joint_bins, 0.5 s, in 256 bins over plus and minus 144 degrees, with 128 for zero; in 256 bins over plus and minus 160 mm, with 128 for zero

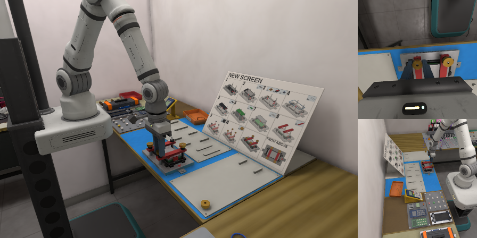R joints 66 32 122 0 25 -66, 242 -400 891, 0 0 -100, -1 100 0, 26. Torso joints 543. Base. Camera -90 -1068 1305, 49 79 -37, 84 -54 -3

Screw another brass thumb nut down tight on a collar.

128 128 128 129 128 180 41 128 128 128 128
